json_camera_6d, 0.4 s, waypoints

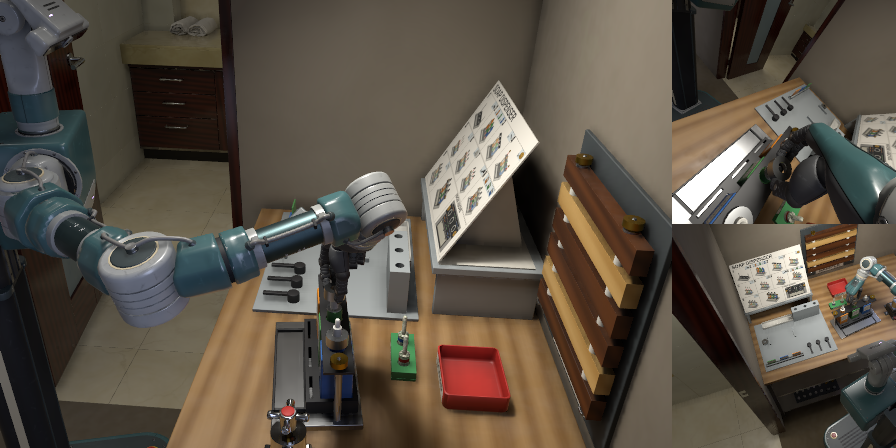R -2 107 1005, -7 91 42, -27 -42 87, 28, tips 15 25 124, 23 68 125, 6 68 125, -10 43 56, -22 42 51. Base. Camera 750, 2 -88 -47
{"arm": {"position": [-0.002, 0.107, 1.005], "rotation": [-0.961, 0.051, -0.272, -0.268, -0.422, 0.866], "gripper": 0.028, "thumb": [0.015, 0.025, 0.124], "index": [0.023, 0.068, 0.125], "middle": [0.006, 0.068, 0.125], "ring": [-0.010, 0.043, 0.056], "little": [-0.022, 0.042, 0.051]}, "base": [0.000, 0.000, 0.000]}

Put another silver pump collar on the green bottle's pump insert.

{"arm": {"position": [-0.002, 0.122, 1.014], "rotation": [-0.957, 0.003, -0.292, -0.272, -0.374, 0.887], "gripper": 0.013, "thumb": [0.016, 0.042, 0.120], "index": [0.022, 0.060, 0.123], "middle": [0.007, 0.059, 0.122], "ring": [-0.010, 0.042, 0.056], "little": [-0.022, 0.042, 0.050]}, "base": [0.000, 0.000, 0.000]}
